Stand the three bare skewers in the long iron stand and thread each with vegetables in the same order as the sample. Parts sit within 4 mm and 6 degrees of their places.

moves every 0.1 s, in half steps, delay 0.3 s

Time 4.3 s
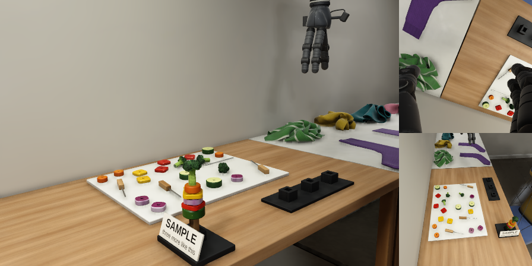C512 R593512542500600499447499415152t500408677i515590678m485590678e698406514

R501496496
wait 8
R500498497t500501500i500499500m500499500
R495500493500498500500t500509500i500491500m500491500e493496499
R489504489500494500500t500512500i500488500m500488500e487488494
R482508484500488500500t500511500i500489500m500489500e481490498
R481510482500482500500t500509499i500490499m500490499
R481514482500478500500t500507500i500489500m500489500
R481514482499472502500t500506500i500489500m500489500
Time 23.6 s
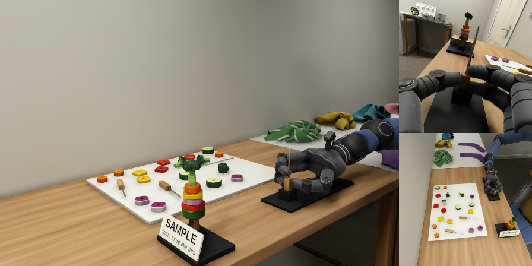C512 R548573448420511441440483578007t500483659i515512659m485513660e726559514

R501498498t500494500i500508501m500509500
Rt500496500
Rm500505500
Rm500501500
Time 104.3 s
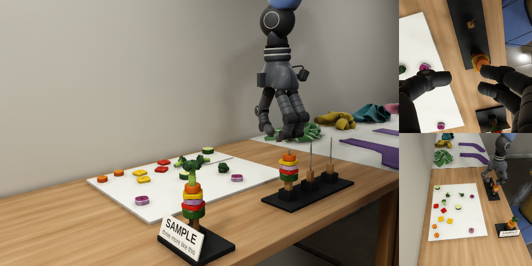C512 R543550458501600498528497404042t500467659i515532660m485532660e621429527

R460522557502570501500e496534515
R461524556502572501500e494534513
R463526557503572502500e493536512
R463530557503570502500e494536513
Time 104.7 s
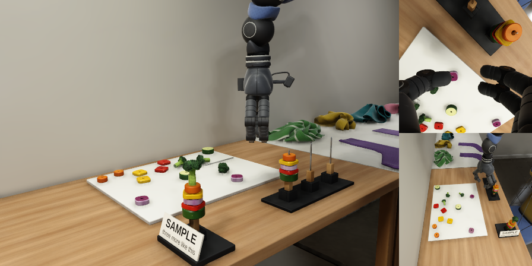C512 R534554472500600498473498404043t500467659i515532660m485532660e621434530

R463532557500572503500e491538511
R464534556500572503500
R465536554503568502500
R468536546503558502500
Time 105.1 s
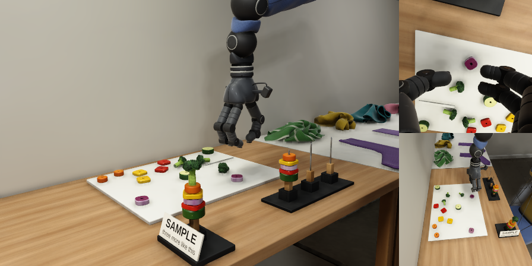C512 R525561486499600498426499433043t500467659i515532660m485532660e619441532

R474536536500546503500
R484528520500526503500e493522505
R493520505502508501500
R500508497
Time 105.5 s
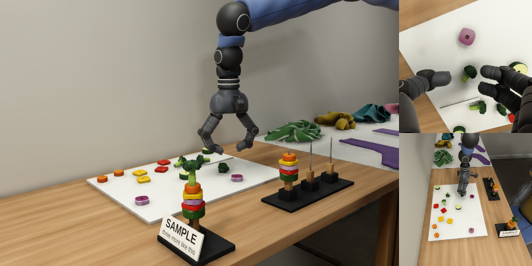C512 R517570498499600499402498478043t500467659i515532660m485532660e616450534

R501502498502500501500
R501498498
hold
hold
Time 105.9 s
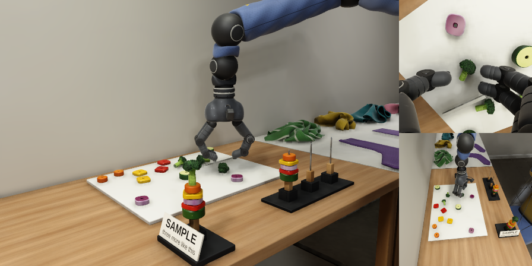C512 R515575501498600500400498491043t500467659i515532660m485532660e614453534

R498504496
R497516498
R497532498
R500540497
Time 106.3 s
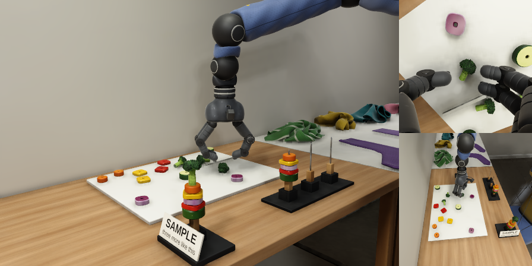C512 R515575502498600500400498491043t500467659i515532660m485532660e614453535

R501534498
R501520498
hold
R500500497
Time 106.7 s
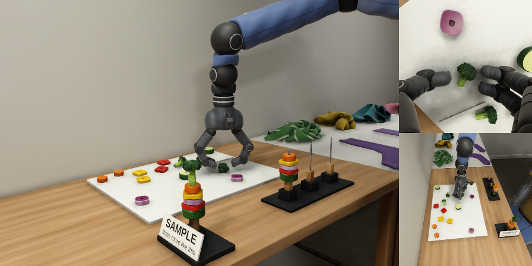C512 R514582501498600500400498491043t500467659i515532660m485532660e612457535

Rt500502499i500495499m500495499
Rt500505498i500493498m500493498
Rt500508498i500491498m500491498
Ri500493498m500493498
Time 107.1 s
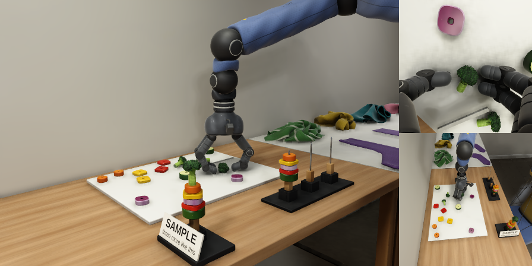C512 R514585502498600500400498491043t500467658i515532660m485532660e612459535

Rt500505499i500495499m500495499
Rt500504499i500496499m500496499
Rt500504500i500496500m500496500
Rt500504500i500496500m500496500
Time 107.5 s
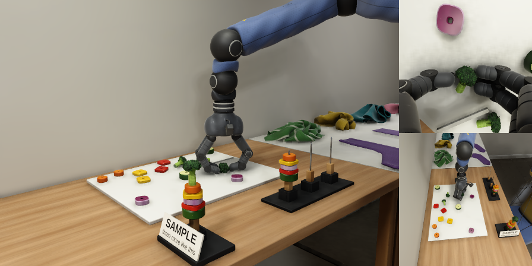C512 R514585502498600500400498491028t500473656i515524658m485524658e612459535

Rt500504500i500495500m500496500
Rt500505499i500494499m500496500
Rt500505499i500493499m500496500
Rt500505499i500493498m500496500
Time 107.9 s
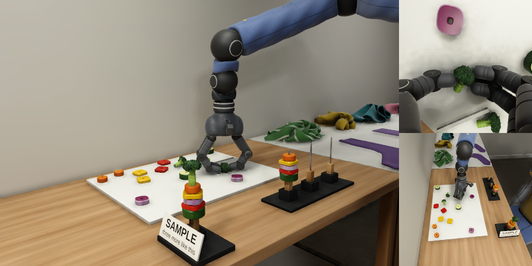C512 R514585502498600500400498491020t500477656i515520658m485519658e612459535

Rt500506498i500492497
Rt500504499i500493498
Rt500501499i500498499m500501500
Rt500499500i500501500m500503500
